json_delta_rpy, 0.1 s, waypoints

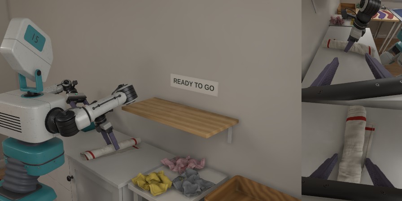R 469 -135 73, 29 -21 -93, -39 -92 8, 88. L 496 82 216, -21 -81 -56, -98 14 17, 85. Base. Camera -827 -1206 839, 81 51 -29, 53 -85 -1

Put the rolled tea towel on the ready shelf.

{"right": {"position": {"x": 2.6, "y": -1.4, "z": -8.0}, "rotation": {"roll": -0.2, "pitch": 0.6, "yaw": 0.1}}, "left": {"position": {"x": -0.3, "y": -0.5, "z": 0.6}}}
